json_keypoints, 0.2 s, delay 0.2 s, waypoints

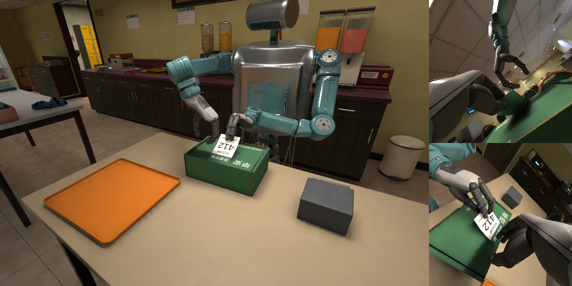R 609 -130 164, -4 -20 -98, 19 96 -20, 36, tips 15 22 124, 21 72 125, 4 72 125. L 545 -60 139, 85 -6 -52, -52 2 -86, 0, tips 15 -42 124, 21 -52 126, 4 -54 125. Base. Camera 1181 153 458, -82 -35 -45, -38 92 -3
{"right": {"points": [613.5, -106.1, 281.8, 603.6, -156.3, 169.8, 613.9, -102.7, 158.6], "thumb": [15.1, 21.5, 124.1], "index": [20.9, 72.2, 125.2], "middle": [3.9, 72.3, 125.2]}, "left": {"points": [443.1, -52.6, 200.8, 540.3, -60.0, 130.1, 550.6, -60.4, 147.2], "thumb": [15.4, -42.4, 123.6], "index": [21.5, -52.3, 125.9], "middle": [4.1, -54.0, 124.7]}, "base": [0.0, 0.0, 0.000]}

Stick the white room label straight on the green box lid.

{"right": {"points": [612.7, -73.4, 248.7, 602.9, -123.2, 136.5, 613.5, -69.9, 125.6], "thumb": [15.2, 21.9, 124.2], "index": [20.9, 71.9, 125.2], "middle": [3.9, 72.2, 125.1]}, "left": {"points": [438.5, -52.0, 191.3, 533.5, -59.2, 117.7, 544.5, -59.7, 134.6], "thumb": [16.4, -53.2, 119.6], "index": [20.2, -41.3, 121.5], "middle": [4.4, -51.0, 123.3]}, "base": [0.4, -0.4, 0.000]}
